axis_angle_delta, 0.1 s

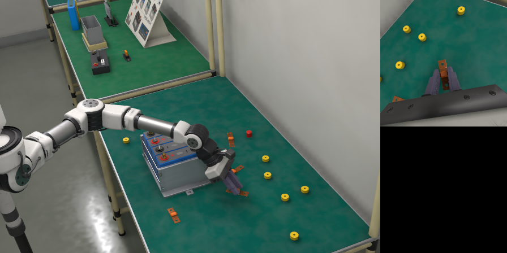R 880 139 61, 52 -24 -82, -43 -90 -1, 20. Base. Camera 771 -1079 1160, -1 82 -57, 100 -4 -8

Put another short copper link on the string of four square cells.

position: -1.9 2.6 4.4; rotation: -0.06 0.01 -1.00 8.8; gripper: 0.0
